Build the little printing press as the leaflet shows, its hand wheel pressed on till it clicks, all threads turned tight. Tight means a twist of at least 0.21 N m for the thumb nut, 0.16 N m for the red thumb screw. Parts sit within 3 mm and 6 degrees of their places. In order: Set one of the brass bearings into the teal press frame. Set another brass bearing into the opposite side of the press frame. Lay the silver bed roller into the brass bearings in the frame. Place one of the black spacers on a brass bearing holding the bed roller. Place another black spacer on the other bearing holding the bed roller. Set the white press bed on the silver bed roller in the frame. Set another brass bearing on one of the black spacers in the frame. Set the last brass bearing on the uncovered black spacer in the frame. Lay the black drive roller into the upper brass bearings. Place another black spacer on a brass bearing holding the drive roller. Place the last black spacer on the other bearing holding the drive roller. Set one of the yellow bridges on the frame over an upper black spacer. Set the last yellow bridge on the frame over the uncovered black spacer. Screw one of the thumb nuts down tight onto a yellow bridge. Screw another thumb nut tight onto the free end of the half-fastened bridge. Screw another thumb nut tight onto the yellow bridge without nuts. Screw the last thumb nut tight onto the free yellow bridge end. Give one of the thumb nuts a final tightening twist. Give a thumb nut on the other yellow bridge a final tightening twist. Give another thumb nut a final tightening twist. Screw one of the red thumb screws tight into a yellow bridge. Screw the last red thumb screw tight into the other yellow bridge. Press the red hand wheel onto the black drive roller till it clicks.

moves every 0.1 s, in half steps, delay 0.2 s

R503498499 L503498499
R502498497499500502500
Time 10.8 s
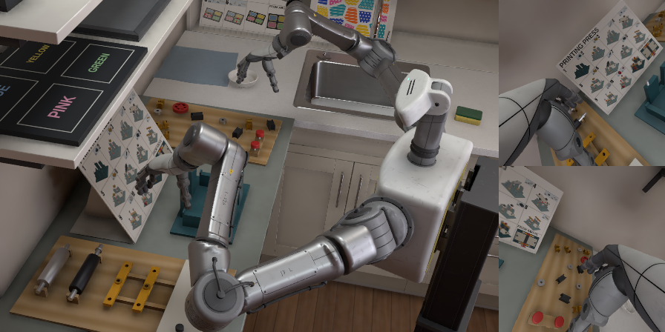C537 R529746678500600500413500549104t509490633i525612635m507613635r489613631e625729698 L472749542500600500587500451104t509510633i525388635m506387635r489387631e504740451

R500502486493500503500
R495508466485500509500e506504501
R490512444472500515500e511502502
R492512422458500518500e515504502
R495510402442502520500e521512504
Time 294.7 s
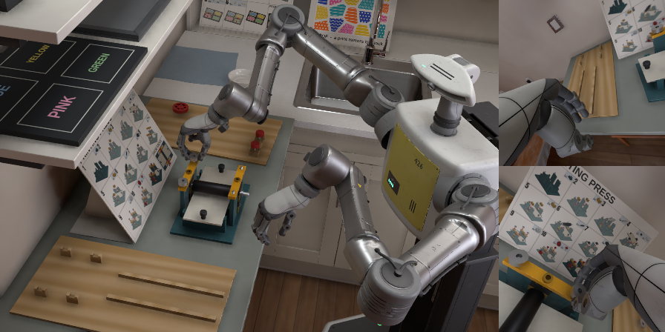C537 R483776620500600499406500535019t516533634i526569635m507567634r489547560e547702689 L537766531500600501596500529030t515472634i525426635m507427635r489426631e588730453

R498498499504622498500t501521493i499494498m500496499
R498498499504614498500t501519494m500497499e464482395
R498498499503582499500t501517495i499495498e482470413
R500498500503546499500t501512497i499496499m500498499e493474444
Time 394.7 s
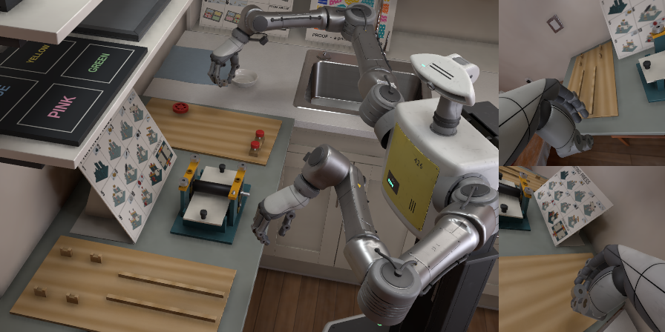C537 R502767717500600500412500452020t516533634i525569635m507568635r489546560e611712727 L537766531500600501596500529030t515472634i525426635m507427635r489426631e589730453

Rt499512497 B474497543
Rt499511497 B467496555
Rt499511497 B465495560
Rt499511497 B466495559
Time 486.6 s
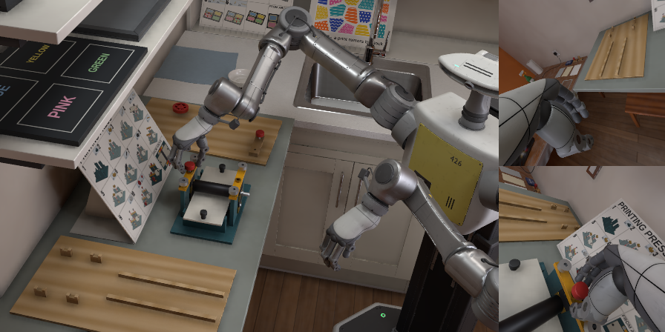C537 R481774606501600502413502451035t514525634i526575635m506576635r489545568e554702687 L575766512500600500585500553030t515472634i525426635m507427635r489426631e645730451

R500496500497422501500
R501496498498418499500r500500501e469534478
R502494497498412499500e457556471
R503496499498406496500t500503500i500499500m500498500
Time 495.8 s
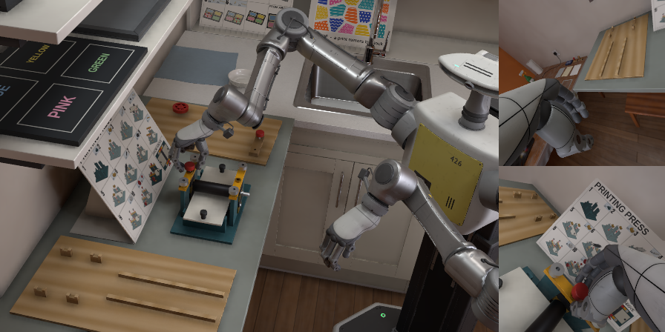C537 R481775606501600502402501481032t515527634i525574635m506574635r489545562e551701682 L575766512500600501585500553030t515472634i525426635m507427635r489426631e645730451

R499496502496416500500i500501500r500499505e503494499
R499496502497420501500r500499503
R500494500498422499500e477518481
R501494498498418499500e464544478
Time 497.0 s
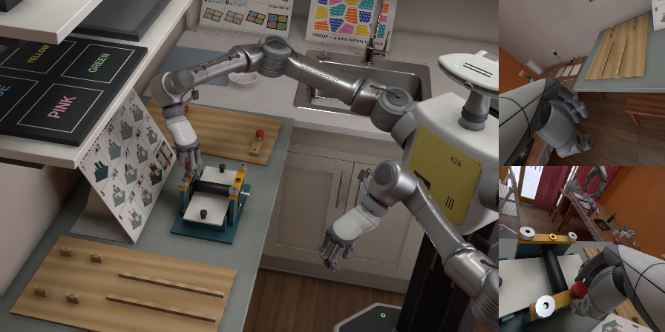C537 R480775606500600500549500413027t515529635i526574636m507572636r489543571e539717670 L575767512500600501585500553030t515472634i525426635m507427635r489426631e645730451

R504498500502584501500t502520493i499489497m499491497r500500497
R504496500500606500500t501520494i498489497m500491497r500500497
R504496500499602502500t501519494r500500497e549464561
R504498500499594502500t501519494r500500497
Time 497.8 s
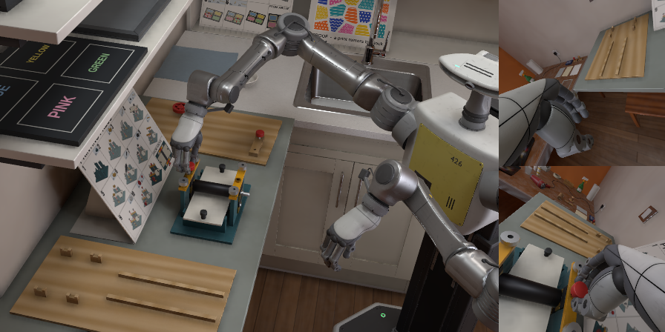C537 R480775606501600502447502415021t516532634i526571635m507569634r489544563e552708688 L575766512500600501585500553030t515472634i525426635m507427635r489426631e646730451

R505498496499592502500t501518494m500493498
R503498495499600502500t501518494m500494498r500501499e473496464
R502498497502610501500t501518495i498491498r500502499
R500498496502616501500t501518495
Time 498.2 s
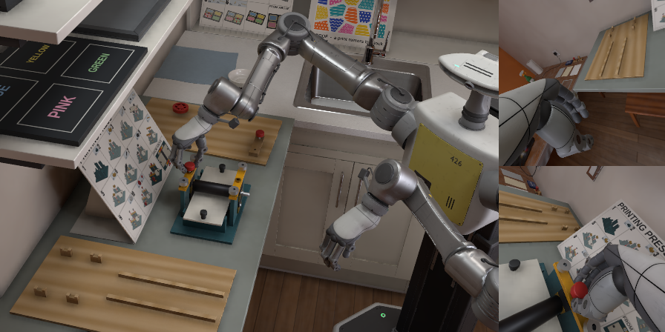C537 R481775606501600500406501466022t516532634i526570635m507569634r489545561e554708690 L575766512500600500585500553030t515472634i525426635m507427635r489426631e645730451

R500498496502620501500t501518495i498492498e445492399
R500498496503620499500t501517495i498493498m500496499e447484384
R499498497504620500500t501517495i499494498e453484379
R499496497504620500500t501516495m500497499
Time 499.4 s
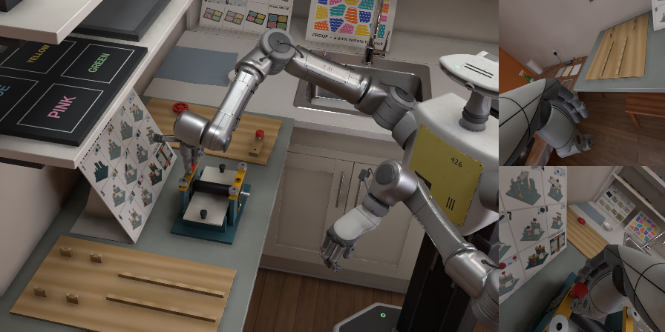C537 R481775605500600501502499600024t515530634i526571636m506570635r489547560e537700643 L575767512499600501585500553030t515472634i525426635m507427635r489426631e645730451

Rt500499500i500502500m500501500
Rt500497499i500505500m500504500
hold
hold
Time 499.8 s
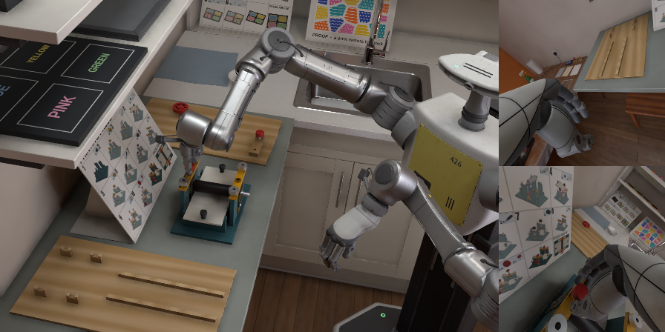C537 R480775605500600501498499600028t515528634i525572635m506571635r489547560e537699644 L575767512500600501585500553030t515472634i525426635m507427635r489426631e645730451

R503498502498450499500t500499500m500502500r500498505
R504498500498400499500m500502501r500497507e518488573
R506498501500380500500t500500501i500501501r500497507
R506496501499380502500r500499506
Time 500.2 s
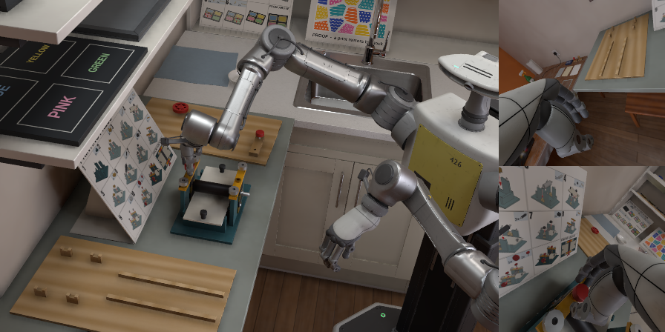C537 R480775605501600500474500596034t514525634i526575635m506575634r489545563e538699647 L575767512500600501585500553030t515472634i525426635m507427635r489426631e645730451

R506498501497380501500e536512608
R504500500498378499500
R504498500498378499500r500500501
R503496502496382500500e544520584
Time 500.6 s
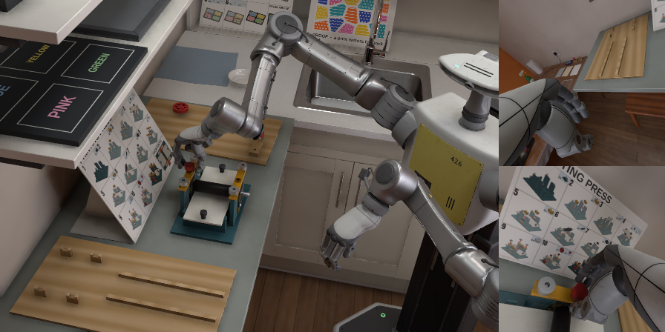C537 R481775605501600501408500540035t514525634i526576636m506576635r489544570e545699669 L575766512499600501585500553030t515472634i525426635m507427635r489426631e645730451

R503496502496390500500
R503496502496400502500
R502496501497408501500
R499496502496416500500
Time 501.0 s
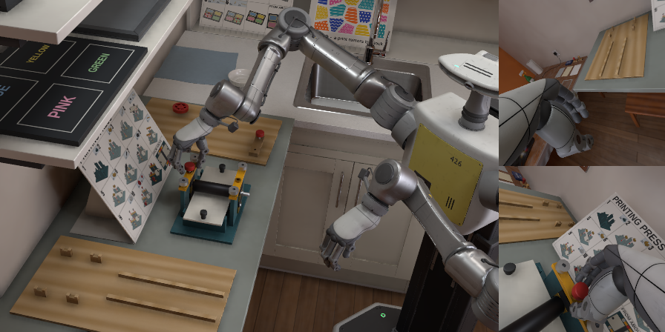C537 R481775606501600502409502459035t514525634i526576636m506576635r489544571e553702686 L575766512500600500585500553030t515472634i525426635m507427635r489426631e645730451

R499494502496422500500
R500494500498422499500e476516478
R502494497500414500500e463540472
R505496496498408499500t500502500i500498500m500499500
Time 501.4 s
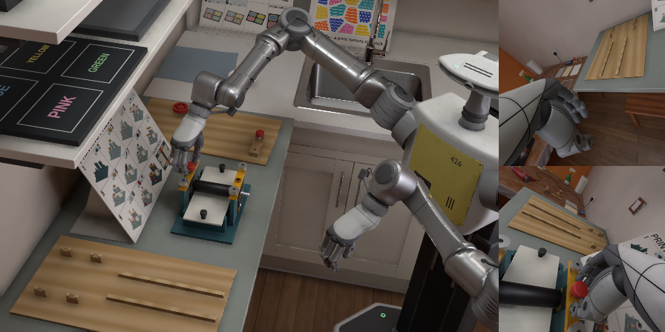C537 R480775606500600501449501414035t514525634i526576636m506576635r489544571e554703688 L575767512500600501585500553030t515472634i525426635m507427635r489426631e645730451

R504498498498398496500t501505500i500494500m500496500
R502496497499388497500t501506500i500494500m500495500
R503496495499404497500t501505500i500499500m500495500
R505498496499438497500t500503499i500496499m500499499
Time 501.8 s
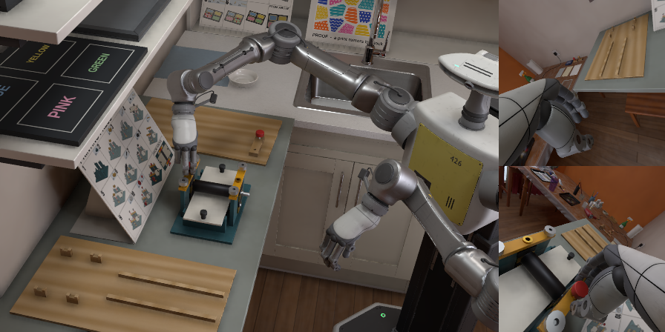C537 R480775606499600501518501402029t515528634i526574636m506574635r489544571e546711680 L575766512499600500585500553030t515472634i525426635m507427635r489426631e645730451

R506496499499478497500t501510497i499493498m500497498r500500498
R506496501501514498500t501517494i499489497m500494497r500500497
R506496501502556501500t501516495i499491497r500500497e522478540
R504496500502594501500t501515495r500500497
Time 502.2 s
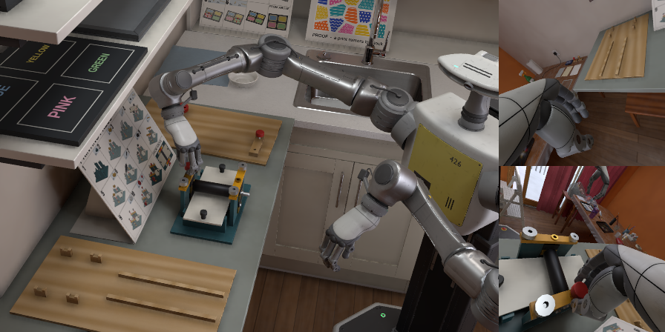C537 R480775606500600500551500414023t515532634i526571636m506570634r489544570e539716669 L575767512500600501585500553030t515472634i525426635m507427635r489426631e645730451

R506496501500606500500t501517495i498490497m500494498r500500497
R506496501499600502500t501519494i498489497m500493498r500500497e546468558
R504498500499592502500t501519494r500501497
R504496498499586502500t501519494r500501497
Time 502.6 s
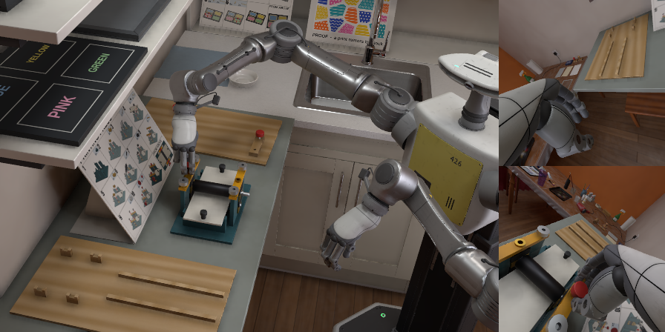C537 R480775606501600502497502400022t516532633i526571635m506570634r489544566e547710682 L575766512500600501585500553030t515472634i525426635m507427635r489426631e646730451

R504496498499582502500t501519494r500501497
R505498496498582503500t501519494
R505496496500586504500t501519494r500501498
R505496496501592503500t501519493e485496479
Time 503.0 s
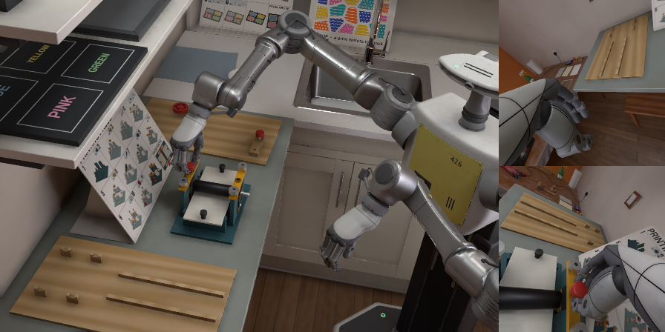C537 R481775606502600501432502427022t516532634i526571635m507569634r489545562e554706689 L575766512500600501585500553030t515472634i525426635m507427635r489426631e645730451

R503498495501602503500t501519494r500501499
R502498497501612503500t501519494
R500496496502618501500t501519494e448488413
R500496496502620501500t501519494m500495498
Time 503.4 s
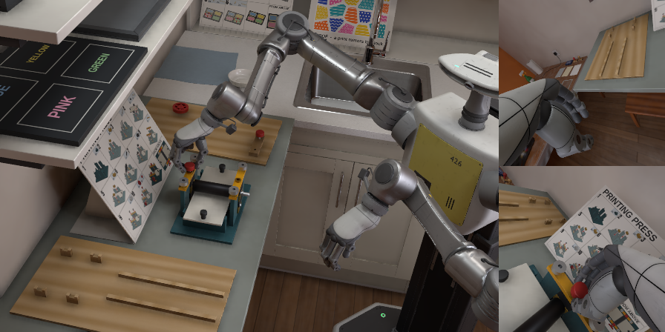C537 R481775606501600500401501489022t516532634i526570635m507569634r489546560e552706687 L575766512500600500585500553030t515472634i525426635m507427635r489426631e645730451

R500498496503620502500t501519494i498491498e449484383
R499498497504622500500t501518494i498492498e456484375
R499496497504622500500t501518494
R498496499503620499500t501518495e470498382
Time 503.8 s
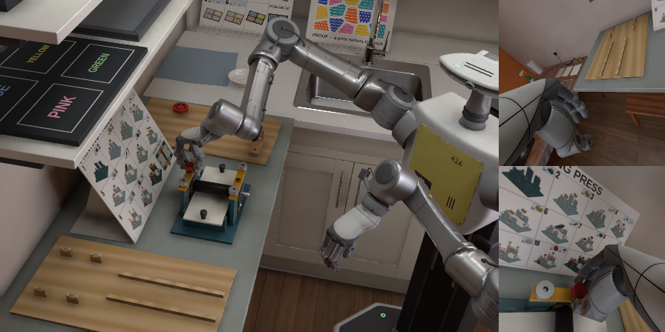C537 R481775606500600499421501562022t515531634i526570635m507569634r489546560e542703668 L575766512500600500585500553030t515472634i525426635m507427635r489426631e645730451

R498496499503602499500t501518495e483488392
R500496500503568499500t501519495e493484418
R500496500t501509498i500496499m500498499
R499496502502494501500t500499500i500499500m500499500e502492485
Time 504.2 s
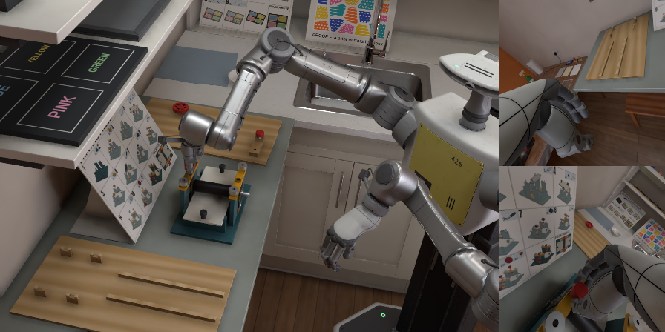C537 R481775605500600500500500600022t515531634i525570635m507569634r489546560e537701646 L575767512499600500585500553030t515472634i525426635m507427635r489426631e645730451

R499496502502454501500i499500500m500499500e507488519
R499496502500412500500t500499500m500500499
R503498499498388499500i500501500m500501500
R506498501498382499500t500499500i500502500e528498598
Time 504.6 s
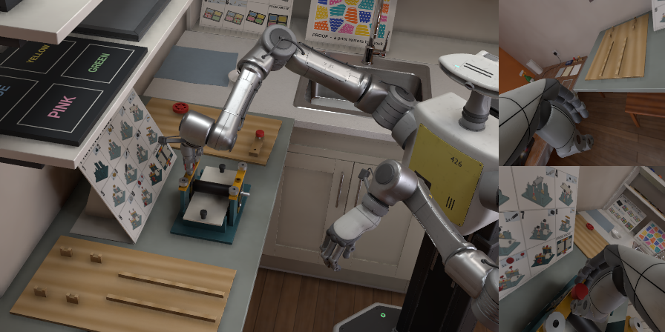C537 R480775605500600501483499599025t515529634i525571636m506570635r489546560e538698644 L575766512500600501585500553030t515472634i525426635m507427635r489426631e645730451

R506498501500380500500t500497500i500504500m500503500
R506498501497378501500
R504498500497378501500r500500501e542522607
R503498502497380501500i501501500m500502501r500498505
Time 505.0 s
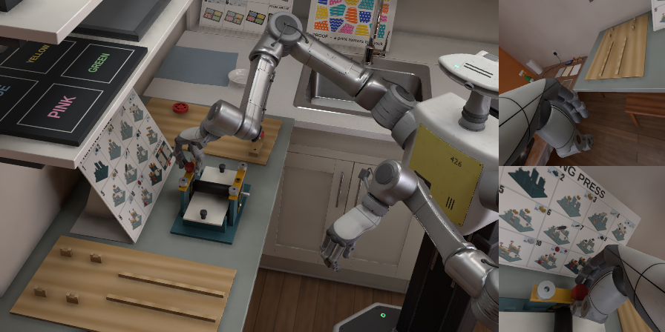C537 R481775605501600502414500550030t515527634i525574636m506572634r489546560e544697665 L575766512500600501585500553030t515472634i525426635m507427635r489426631e645730451

R503498502496386500500i501501500r500499506
R503498502496396500500m500502501r500499506
R502496501496406500500r500499506e518500523
R501496503497414501500
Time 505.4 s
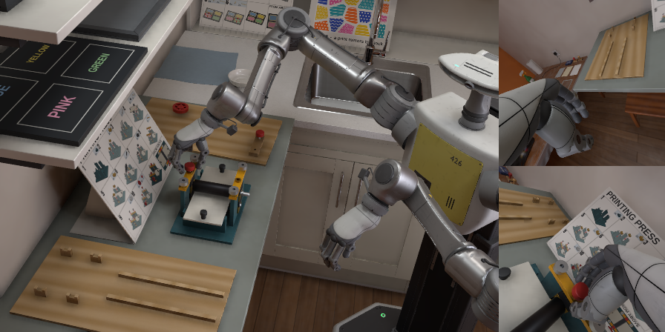C537 R481775606501600502403501476033t514526634i526575636m506575635r489545565e552702685 L575766512500600501585500553030t515472634i525426635m507427635r489426631e645730451

R499494502497422501500r500499503
R500494500498424499500e481516486
R501496498498420499500e468538480
R501498498499412497500e458552469
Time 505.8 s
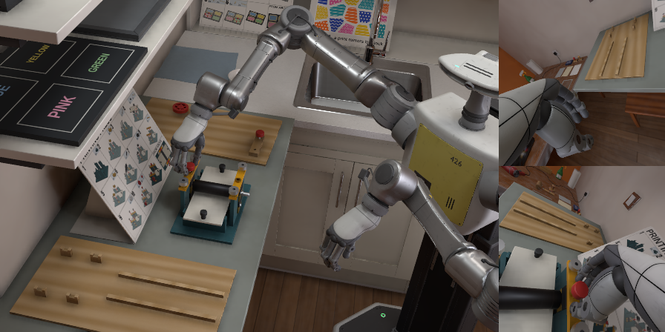C537 R481775606500600501443501418034t514526634i526576636m506576635r489543571e555702688 L575766512499600501585500553030t515472634i525426635m507427635r489426631e645730451

R502496497498406496500t500502500i500497500m500498500
R505496496498394496500t501505500i500494500m500495500
R506496494498392496500i500499500
R506496494499418497500t501504500m500495500
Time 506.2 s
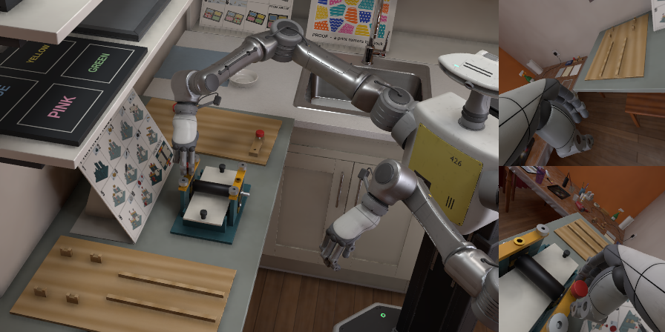C537 R480775606499600501506501400032t515527634i526575636m506575635r489543571e548710683 L575766512499600500585500553030t515472634i525426635m507427635r489426631e645730451

R505498496499454497500t500501499i499496499m500499499
R506498499501494498500t500509497i499492498m500497498r500500498
R506496501501530498500t501516495i499489497m500493497r500500497
R506496501501572498500t500511498i499494499m500496499r500500497e531478555
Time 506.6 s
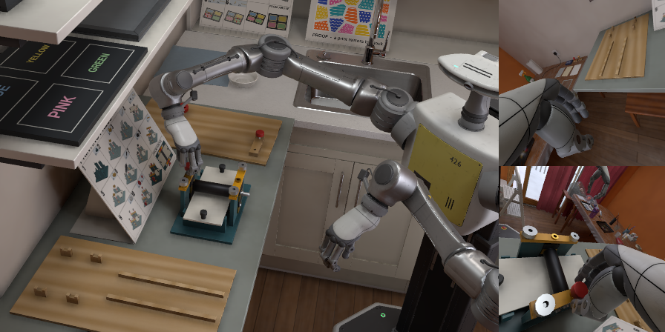C537 R480775606500600500552500415025t515530634i526572635m506571635r489543571e539716669 L575767512500600501585500553030t515472634i525426635m507427635r489426631e645730451

R504496500500602500500t500512497i499493498m500496498r500500497
R506496501499604502500t501514496i499492498m500495498r500500497
R504498500499596502500t501516495i499490498m500494498r500500497e545466549
R504498498499590502500t501519494i498489497m500492497r500501497
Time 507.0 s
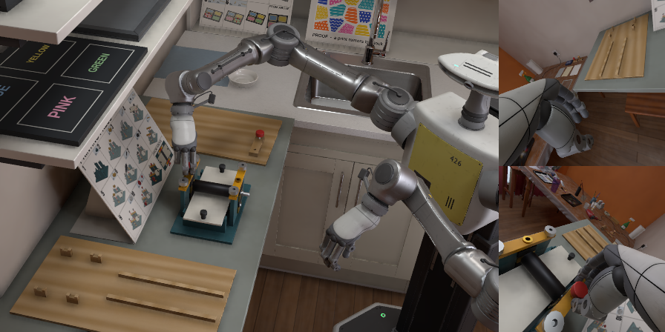C537 R480775606500600501509501400023t516532634i526571635m506569634r489543568e545712680 L575766512500600501585500553030t515472634i525426635m507427635r489426631e645730451

R506496499499586502500t501519494r500501497
R507496497499584502500t501520493i498487496m500492497r500501497
R505498496499586502500t501520494
R505498496498592503500t501520494i498488497r500501498
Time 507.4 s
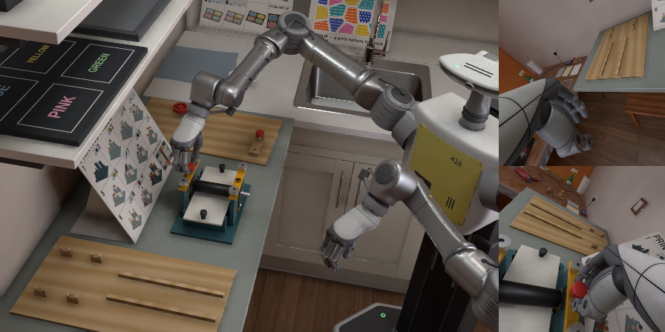C537 R480775606501600502439502421022t516532633i526571635m507569634r489544563e553707689 L575766512500600501585500553030t515472634i525426635m507427635r489426631e645730451

R505498496501598503500t501520494
R503498495501606503500t501519494m500493498r500502499e463494446
R501498494501616503500t501518495i498489497m500494498
R501498494502620501500t501517495i498490497
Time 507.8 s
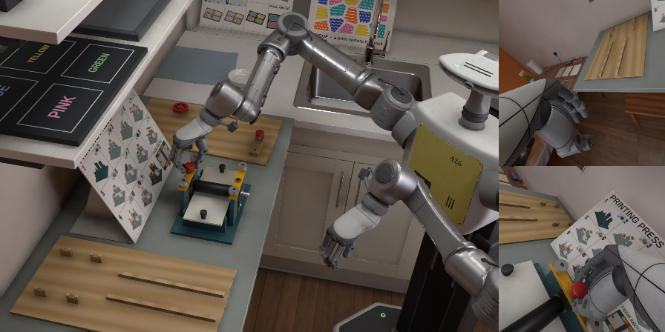C537 R481775606501600500402501479021t516532634i526571635m507568634r489545561e553707688 L575766512500600500585500553030t515472634i525426635m507427635r489426631e645730451

R500498496502622501500t501516496i498491498m500495499e445488388
R499498494503622502500t501515496i498492498m500496499e452482378
R499498494504622500500t501514496i498493498m500497499
R498498496503622499500t501513497i499495499m500498499e464500381
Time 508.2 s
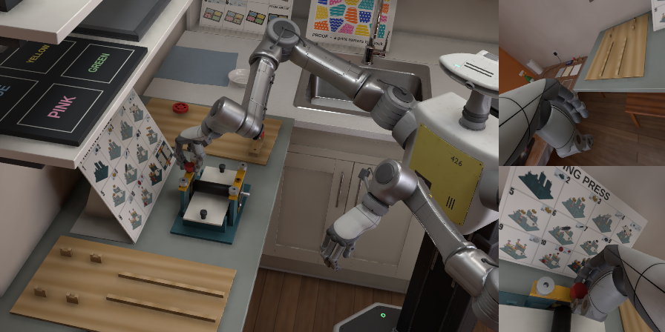C537 R481775606500600499421501562022t515530634i526570635m507567635r489547560e543705672 L575766512499600500585500553030t515472634i525426635m507427635r489426631e645730451

R499498497503614499500t501512497m500499499e478484380
R499498497504586500500t501511497e492476400
R498496499504550500500t501508498i499496499e498482432
R500496500502510501500t500502500i500498500m500498500
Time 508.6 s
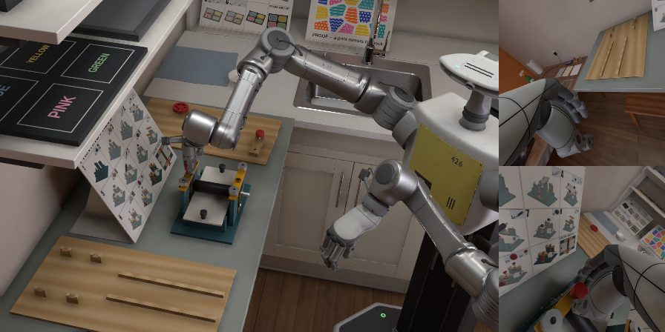C537 R481775605500600499494501600023t515531634i526570636m507569635r489547560e537702649 L575767512499600500585500553030t515472634i525426635m507427635r489426631e645730451

R502496501500484500500t500499500i499500500m500498500
R502498501500482500500t500499500i500500499m500499499
Rt500499500i500501499m500500499
Rt500499500i500502500
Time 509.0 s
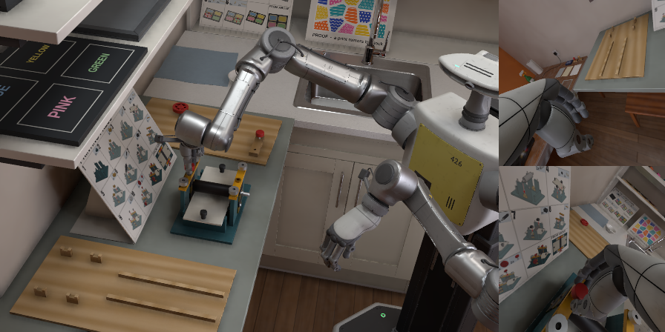C537 R481775605500600500499500600025t515529634i525571636m506570635r489547560e537699643 L575766512499600500585500553030t515472634i525426635m507427635r489426631e645730451

Rt500497500i500504501m500502500
Rt499496500i500505500m500505500r500499503
Rm500506500r500499505
R504496500500494500500t500499500m500504501r500499506
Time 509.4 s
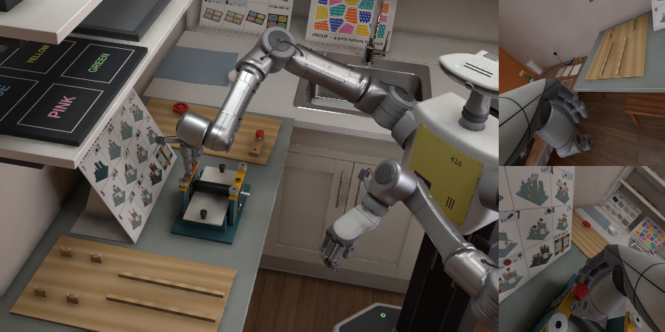C537 R480775605500600501497499600030t515527634i526574636m506572635r489547560e537699643 L575767512500600501585500553030t515472634i525426635m507427635r489426631e645730451

R504496500500458500500m500501500r500499506
R504498500500418500500m500499500r500498505e516488557
R505498503498396499500i500499500r500498504
R505496503498388499500
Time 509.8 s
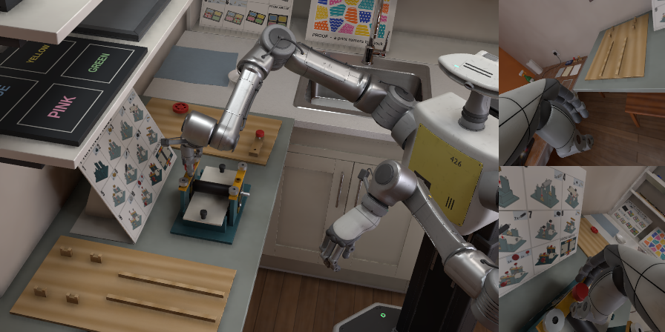C537 R480775605500600501477499597036t514525634i526577635m506577635r489545568e538698646 L575767512500600501585500553030t515472634i525426635m507427635r489426631e645730451

R503498502497388501500e532508600
R504500500497388501500
R504498500497388501500
R504496500497388501500e541520589
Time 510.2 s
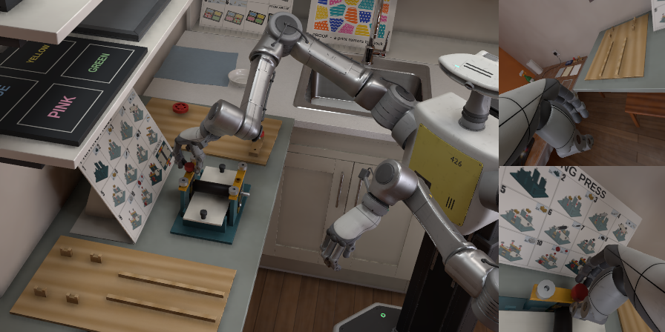C537 R481775605501600501413500550035t514525634i526576635m506576635r489543571e544697666 L575766512500600501585500553030t515472634i525426635m507427635r489426631e645730451

R503498502497388501500
R503496502496390500500
R503496502496402500500
R501494503496416500500
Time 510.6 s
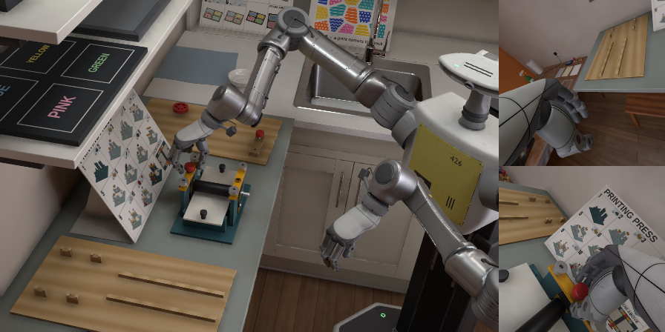C537 R481775606501600502405501470035t514525634i526576635m506576635r489543571e552701684 L575766512500600501585500553030t515472634i525426635m507427635r489426631e645730451

R499496502497422501500t500502500i500498500m500499500
R500496500497422501500t501505500i500495500m500496500
R501496498498422499500i500495500m500496500e473526479
R502494497498426499500t501504500i500499500m500495500e466542476
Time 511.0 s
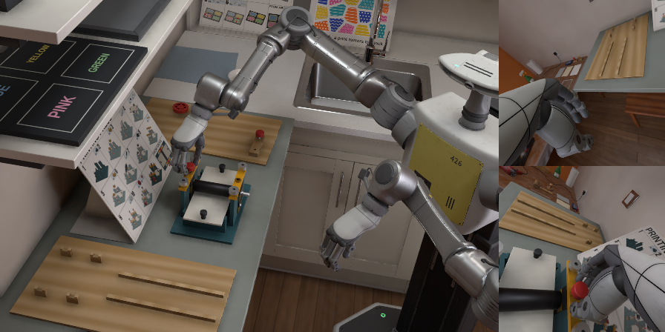C537 R481775606500600501441501419033t515526634i526575635m506576635r489543571e555702688 L575766512500600501585500553030t515472634i525426635m507427635r489426631e645730451

R504496498498442499500t500501500i500499500m501500500
R504496498498466499500t500507498i499495499m500498499r500500499
R506496499498498499500t501516495i499491497m500494497r500500497
R506498499501530498500t502521493i498489496m499491496
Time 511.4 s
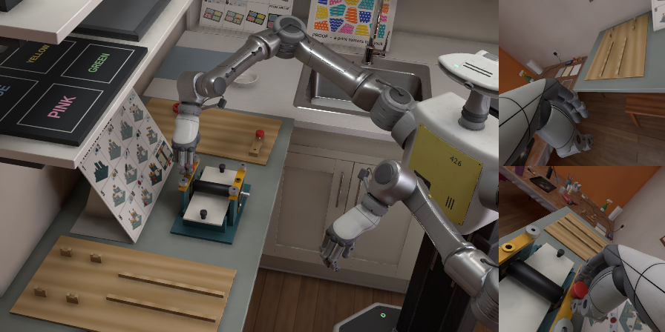C537 R480775606499600500484500401026t515530634i526572636m507572635r489543571e550708685 L575767512500600500585500553030t515472634i525426635m507427635r489426631e645730451

R504496500501556498500t501520494r500500497
R504496500500572500500t501520494i498488497m500492498r500500497
R504496498501580503500t501520494r500500497
R504496498501582503500t501520494r500500497
